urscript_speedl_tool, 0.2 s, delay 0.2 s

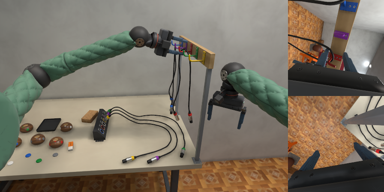R 331 442 679, 0 100 0, -82 0 57, 110. L 174 172 882, 95 26 19, 26 -97 2, 45. Camera 644, -1 43 90, 100 1 0

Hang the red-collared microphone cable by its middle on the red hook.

speedl(in_tool([0.002, -0.001, -0.002, 0.00, 0.00, 0.00]), a=5) # right
rq_move(0) # right
speedl(in_tool([0.000, -0.047, -0.161, 0.00, 0.00, 0.00]), a=5) # left
rq_move(151) # left
